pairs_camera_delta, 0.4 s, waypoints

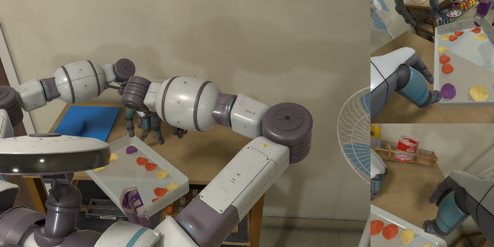R -54 41 1311, 4 82 58, 77 -39 50, 48, tips 21 23 153, 30 91 155, 6 92 154. L -186 42 1483, -16 90 41, -85 -33 40, 11, tips 26 -36 153, 23 -83 155, 9 -54 91. Camera 947, -4 -82 -58

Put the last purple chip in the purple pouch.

R: position x=-34 y=+42 z=+43 rotation rx=+0.0 ry=-0.4 rz=+0.1 grip=-1 thumb thumb_x=+0 thumb_y=+1 thumb_z=+0 index index_x=+0 index_y=+0 index_z=+0 middle middle_x=+0 middle_y=+1 middle_z=+0 | L: position x=+0 y=+1 z=+1 rotation rx=-0.1 ry=+0.4 rz=+0.1 grip=-1 thumb thumb_x=-5 thumb_y=+0 thumb_z=+0 index index_x=+0 index_y=+2 index_z=-1 middle middle_x=+0 middle_y=+0 middle_z=+0
